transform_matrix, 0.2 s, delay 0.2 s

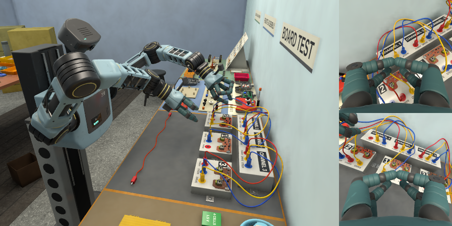R 524 6 147, 80 13 -59, 29 -94 18, 0, tips 19 -4 109, 19 8 109, -19 17 131, -19 -17 131. L 646 170 160, 74 -30 -60, -50 -85 -18, 0, tips 19 4 109, 19 -8 109, -19 -17 131, -19 17 131. Base. Camera 612 -814 539, -21 88 -43, 97 22 -1
right matrix: 0.531 0.288 0.797 0.524 0.316 -0.940 0.129 0.006 0.786 0.183 -0.590 0.147; gripper: 0.000; thumb: 0.019 -0.004 0.109; index: 0.019 0.008 0.109; middle: -0.019 0.017 0.131; ring: -0.019 -0.017 0.131
left matrix: 0.456 -0.497 0.739 0.646 -0.433 -0.849 -0.304 0.170 0.778 -0.181 -0.602 0.160; gripper: 0.000; thumb: 0.019 0.004 0.109; index: 0.019 -0.008 0.109; middle: -0.019 -0.017 0.131; ring: -0.019 0.017 0.131
base: 0.000 0.000 0.000

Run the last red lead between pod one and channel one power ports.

right matrix: 0.584 0.521 0.622 0.493 0.582 -0.803 0.126 -0.041 0.566 0.289 -0.772 0.177; thumb: 0.019 -0.003 0.108; index: 0.019 0.005 0.107
left matrix: 0.468 -0.664 0.584 0.592 -0.666 -0.699 -0.261 0.188 0.581 -0.267 -0.769 0.179; thumb: 0.019 0.003 0.108; index: 0.019 -0.005 0.108; ring: -0.019 0.016 0.130
